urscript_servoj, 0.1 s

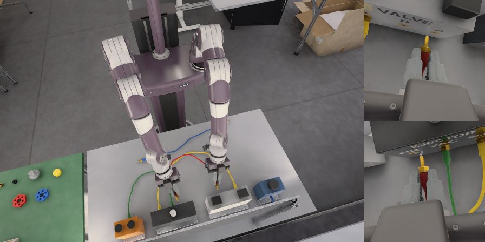R joints -9 37 58 51 51 7 -38, 595 -87 116, 48 17 -86, 1 -98 -19, 12. L joints -7 43 42 70 -34 -9 46, 591 103 110, 52 -15 -84, 2 -98 19, 12. Torso joints 871. Base. Camera 821 -66 1073, -52 8 -85, 23 97 -5
servoj([-0.1495, 0.6371, 1.0180, 0.8837, 0.8875, 0.1252, -0.6653]) # right
rq_move(223) # right
servoj([-0.1253, 0.7530, 0.7285, 1.2194, -0.5847, -0.1512, 0.8062]) # left
rq_move(223) # left
set_torso([0.871])
set_base([0.000, 0.000, 0.0000])

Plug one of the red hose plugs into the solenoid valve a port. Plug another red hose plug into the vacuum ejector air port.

servoj([-0.1713, 0.6826, 1.0761, 0.7827, 0.9174, 0.1130, -0.6857]) # right
rq_move(254) # right
servoj([-0.1458, 0.7914, 0.7786, 1.1348, -0.5232, -0.1562, 0.7609]) # left
rq_move(255) # left
set_base([0.000, 0.000, -0.0001])
